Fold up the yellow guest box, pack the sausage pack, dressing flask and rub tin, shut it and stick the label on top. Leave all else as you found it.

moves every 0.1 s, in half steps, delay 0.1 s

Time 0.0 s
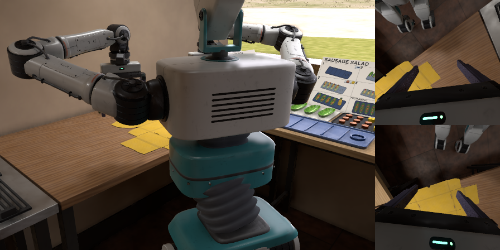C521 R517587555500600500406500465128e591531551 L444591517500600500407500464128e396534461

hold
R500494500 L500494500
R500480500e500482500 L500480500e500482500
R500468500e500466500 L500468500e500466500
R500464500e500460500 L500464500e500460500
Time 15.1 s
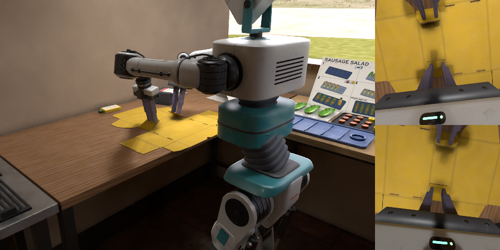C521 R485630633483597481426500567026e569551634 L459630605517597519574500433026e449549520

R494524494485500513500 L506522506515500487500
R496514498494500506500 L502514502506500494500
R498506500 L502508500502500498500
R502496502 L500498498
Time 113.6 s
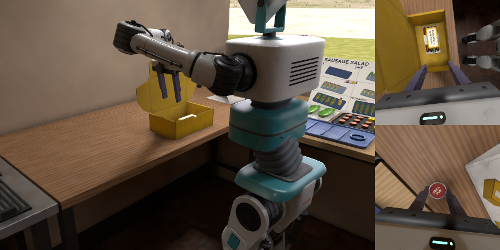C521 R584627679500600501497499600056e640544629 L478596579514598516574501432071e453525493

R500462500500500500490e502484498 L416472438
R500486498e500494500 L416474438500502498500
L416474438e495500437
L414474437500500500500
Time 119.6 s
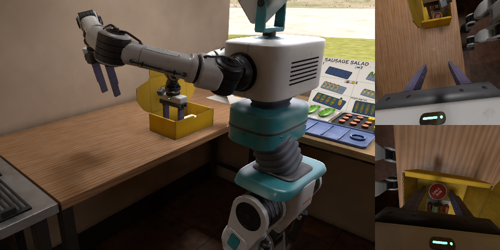C521 R484637588500600500427500568076e554550607 L428579542517597517573500432071e451527464

hold
R500480500
R500456500
R500426500
R502406498
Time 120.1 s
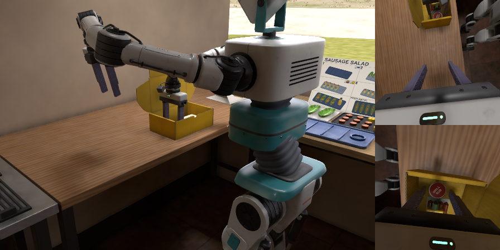C521 R484630588500600500427500568076e555545608 L428579542517597517573500432071e451527464

R509400491
R521404490500500500494
R547422514
R569440539
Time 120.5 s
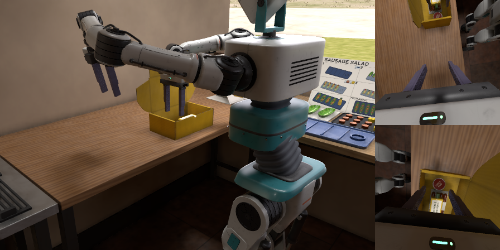C521 R487609587499600500427499568076e561533612 L428579542517597518573500432071e451527464

R578448554
R578448558498500500500
R574446562494500502500
R567444565492500503500e591482539 L502500506
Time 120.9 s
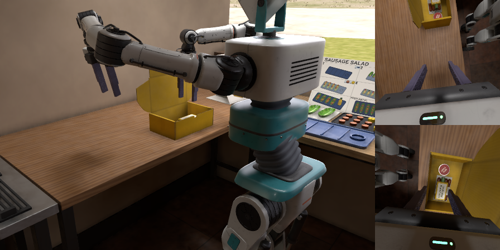C521 R504597599498600499427499568070e579527623 L428579542517597518573500432071e451527464

R557444570490500505500e588486531 L517496543
R547442576489500507500 L532492581
R534442583489500507500 L541490599
R522442588489500507500 L543492601
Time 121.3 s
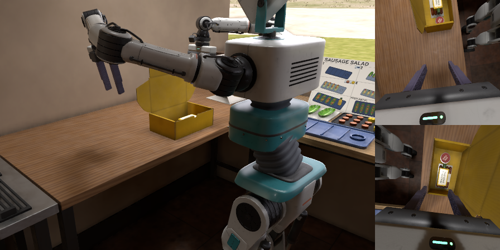C521 R515584614492599492427500568070e596525629 L433578553517597517573500432071e451525476

R509444591491500507500 L541492601
R499448592491500507500 L539492599
R487452595493500508500 L536492587
R481460595494500506500 L527494568e524488560
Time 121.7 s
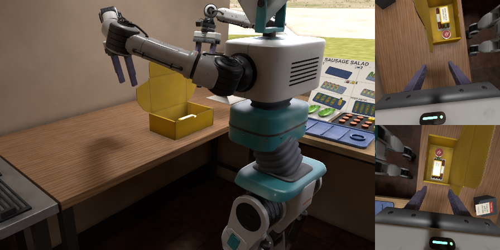C521 R517572634486598484427500568070e596525629 L442576575517597517573499432071e455523495

R478480587498500504500 L515496539e516492531
R478500579 L505498514
R484524555
R492546525
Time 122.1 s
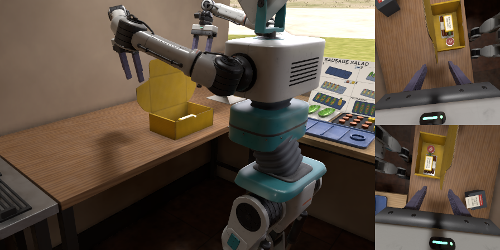C521 R513569652483597481427500568070e583525624 L445576582517597517573499432071e457522500

R497544510
R500522504
hold
hold
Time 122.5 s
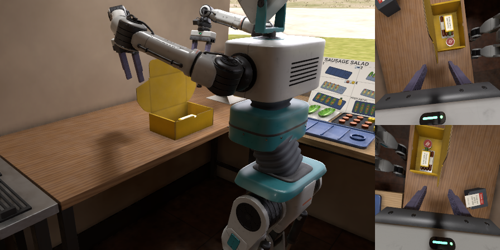C521 R512575654483597482427500568070e584528625 L445576582517597517573500432071e457522500

hold
hold
R495534492500500500470 L506532506500500500468
R489566485 L511566513
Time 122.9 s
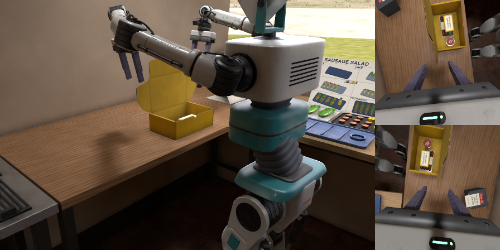C521 R512578653483597483427500568070e585529626 L445578583517597518573500432071e456523500

R489580485 L513580515
R489572487500502500500 L511572513
R495544490 L508544507
R498514496
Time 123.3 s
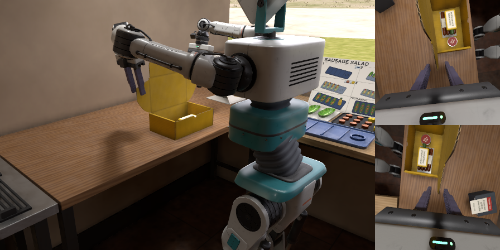C521 R509593651484597483427500569040e587536629 L447593585517597517573500432039e455529501

L500500500
R500500500498500500460 L500500500500500500461
hold
R500500500500500500500
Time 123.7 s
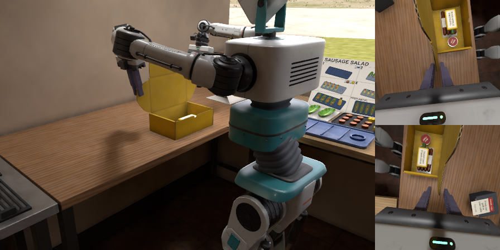C521 R509593651484597482427500569035e587536629 L448593585517597517573500432003e455529501

hold
hold
hold
R500500500500502500500 L500500500502498500500
R506500494500516500500 L506500494502484500500
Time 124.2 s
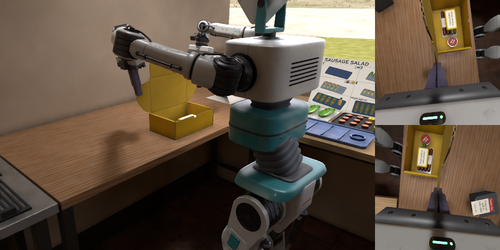C521 R509593651484597482427500569002e587536629 L448593585517597517573500432002e455529501

R511498489500530500500e541490511 L513498491500470500500
R513498483500536500500e545488511 L517498489500464500500
R513498483500536500500e543490509 L519498489500464500500
R511498481500536500500 L519498489500464500500
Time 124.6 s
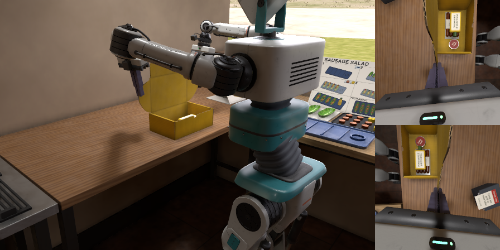C521 R512593648480597487444500583002e597534631 L450593583512597521586500449002e453527494

R509498481500536500500 L521498492500464500500
R509498481498538500500 L521500494500462498500e503480486
R508500479498538498500 L521500494500462498500
R506498478498536498500 L522498496500464498500
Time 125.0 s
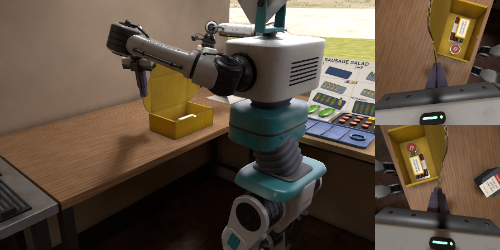C521 R514593644477597492466499594002e602533632 L454593582506597524596501471002e453524491

R506498478498536500500 L522498496500464498500
R503500480500538500500 L522500498500464500500
R501500480500538500500 L522500500500464500500
R499500480498536498500 L522500502498464498500
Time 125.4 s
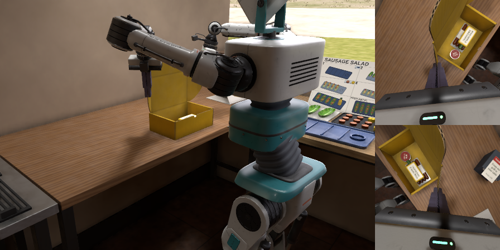C521 R515592640475597499493499600002e606532632 L458592581500597525600501499002e454520489

R500500478498536498500 L522500502498464498500
R498500478500536500500e496484496 L522500504500464500500
R497498480500536500500e492478493 L522498506500464500500
R495498480500536500500e486486495 L520498507500464500500
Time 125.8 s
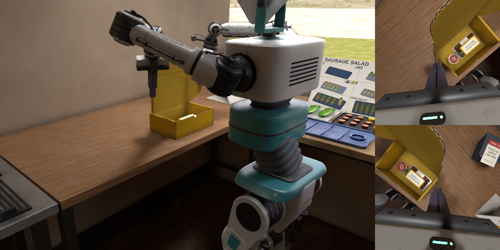C521 R514593635476597506524500597002e605528631 L464593581492597523595500530002e457515493

R494500479500538500500e482488495 L520500507500464500500
R491502481500538500500e480484493 L519502509500464500500
R491500481500536500500e477486492 L519500509500464500500
R489500483500536500500 L517500511500464500500
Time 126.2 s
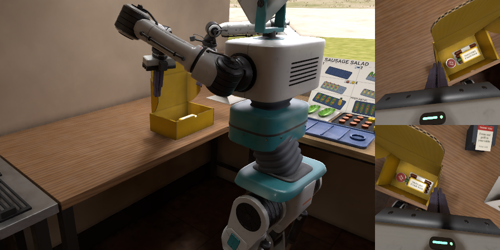C521 R513593631479597512548500588002e603525630 L467593583487597521585500552002e460513497

R489500483500536500500 L515500513500464500500e524480530
R489500483500536502500 L515500513502464500500
R491502483504532504500 L515502511504468504500
R501510484511520513500 L516510499513480513500
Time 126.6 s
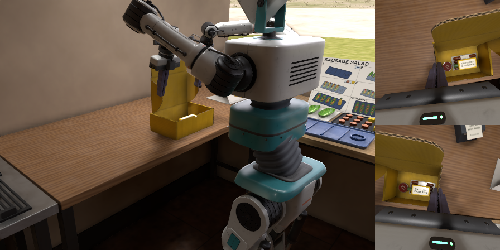C521 R511593628482597517570500572002e597523628 L471593585482597517567500574002e465509504

R513518483520508522500 L519518487520492522500
R521524482524500526500 L522524480524500526500
R521526484524500526500 L520526479524500526500
R519528485524498524500 L515530481522502526500
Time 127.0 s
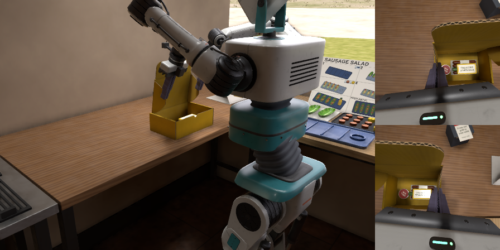C521 R513596624470590532576502565002e602523629 L475596584467590528561498579002e469503503

R519528487525494520500 L513532481520504526500e512504525
R517530491527492520500e508520507 L509532481518508527500e500526532
R517530493527492520500 L507532482520508528500e499536544
R515530493527494520500 L507534486520506528500e500552558
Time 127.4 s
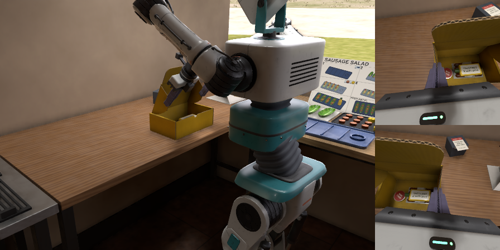C521 R517603621451572548571503570002e606529631 L478603579449573546566498575002e471505510

R511530493523496520500 L509532489520502524500e499570562
R504516494513498513500 L506520494513500515500e497550540
R500504498 L502508498e499520514
Le498502500
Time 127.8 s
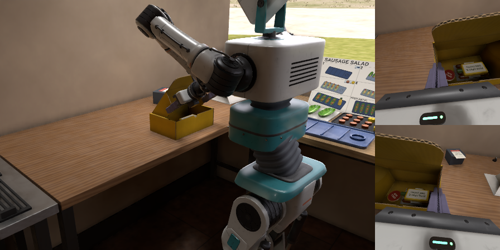C521 R519609620441558556569501572002e604536633 L479608577441559555568499574002e471515519

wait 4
R498498500
hold
hold
hold
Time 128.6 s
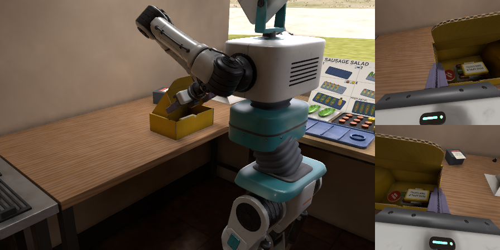C521 R519608620441559556569501572002e604536633 L479608577441559555568499574002e471515519

L500502500502500500518
hold
L500502502500500500500
hold
R500498500
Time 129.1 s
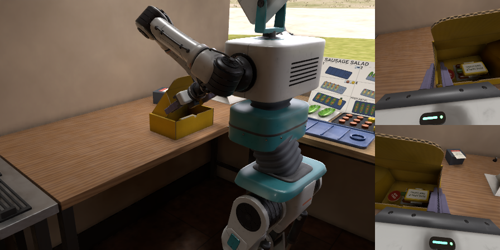C521 R519608619441560555569501572002e604535632 L479608577441559555568499574020e471515519

hold
L509500491496500496500
L528502472489500487500
L537502461481500481500e494474471
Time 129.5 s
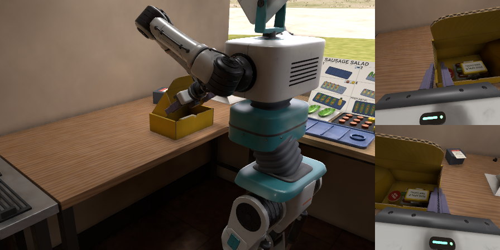C521 R519608620442560555569501572002e604535632 L482609575444563553568499574020e470514517

L533500460480500478500
L507496454478500476500
L468488445476500476500
L453472452479508482515
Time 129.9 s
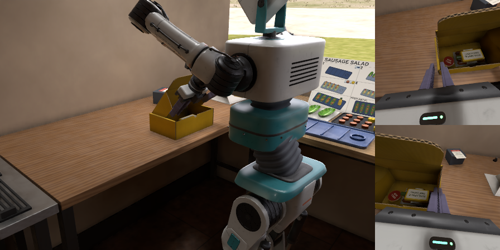C521 R519608620441560555569501572002e604535632 L483607565455580541567500574020e465508502

L466458477483520491500e484470393
L480448497484530497530
L486444505484534499500e491494429
L484444503486534501518e485510437
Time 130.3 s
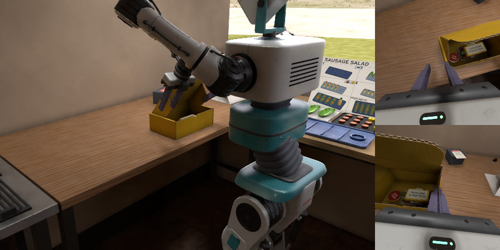C521 R519608619441559555569501572002e604535632 L478597562467586538581505559050e462504481

L482446501486534501500
L484446503484534501515
L484444505484534501500
L487446509486534499500
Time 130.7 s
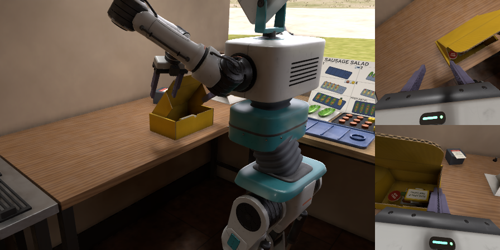C521 R519608619441560555569501572002e604535632 L474584563477590536593510536080e460505472

L493448514486534499500
L502450522486534501500
L510454533486534501500
L513462539484534501500
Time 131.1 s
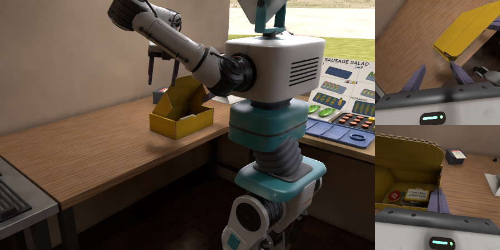C521 R519608619442560555569501572002e604535632 L474574566485594532598512513080e461505473

L517468543486534501500
L521478548486534501500
L520486552486534499500
L522494554486534499500e521500574
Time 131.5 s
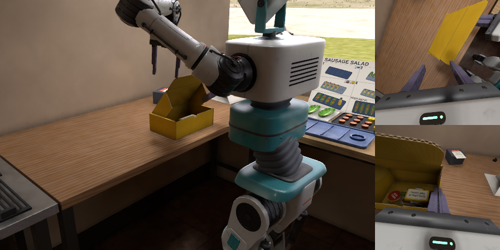C521 R519608619442560555569501572002e604535632 L478568576492597523598512486080e463503486

L520500554486534501500
L520504552486532501500
L520504554488532499500
L522506552488534499500
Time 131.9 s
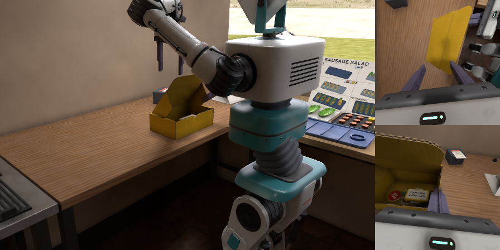C521 R519608619442560555569501572002e604535632 L482568588497599514592508461080e468504503

L524508550488534501500
L529512548486534501500
L533516543486534501500
L536526523490526501500
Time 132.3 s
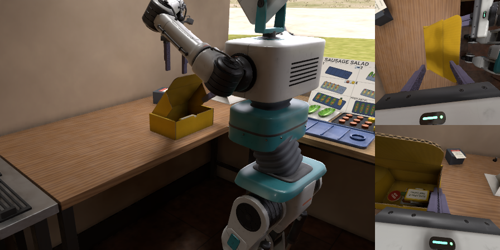C521 R519608619442560555569501572002e604535632 L488570598500600503578502438080e476509520

L539538491
L536552471
L528562470
L522570478e481512491
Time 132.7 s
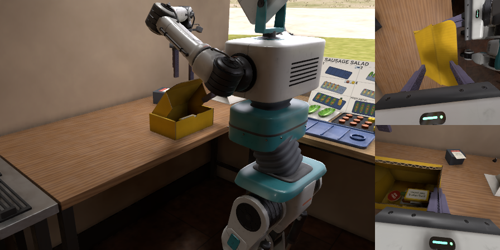C521 R519608619441558556569501572002e604536632 L496579597499600500573501432080e478512524

L513574487e486518499
L505540492e494512502
L500480498e504492498
R500496502500502500500 L498452500
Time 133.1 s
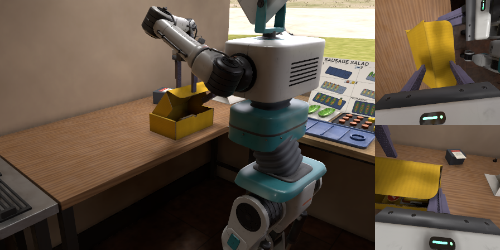C521 R519609619441559555569501572002e604536633 L498589595500600500573500432080e475515523

L498470502
R500498500
hold
hold
